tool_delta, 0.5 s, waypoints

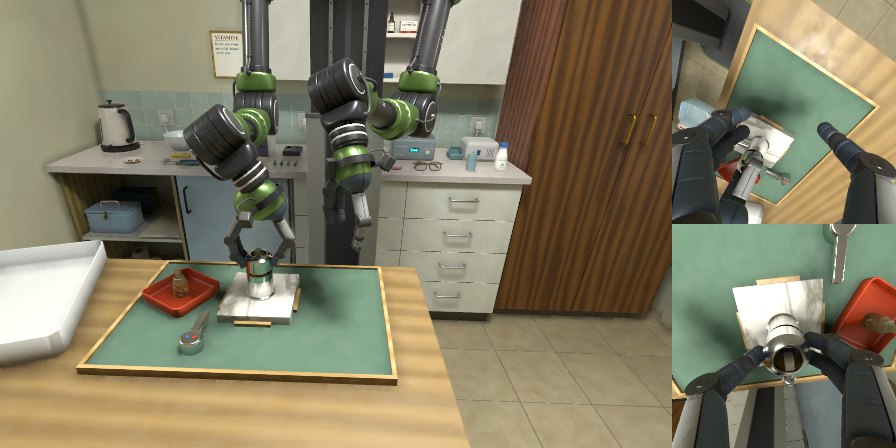R -134 357 603, -7 100 1, -100 -7 3, 40, tips 0 -28 144, 12 29 146, -12 30 147. L 23 289 599, -4 99 10, 40 10 -91, 75, tips 0 46 146, 12 -45 147, -12 -46 147. Base. Camera 1343, 1 43 91, 100 -2 0

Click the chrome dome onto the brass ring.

R500498522500500500485t500531486i500473491m500472491 L500500500t500501500i500500500m500500500 B500500500
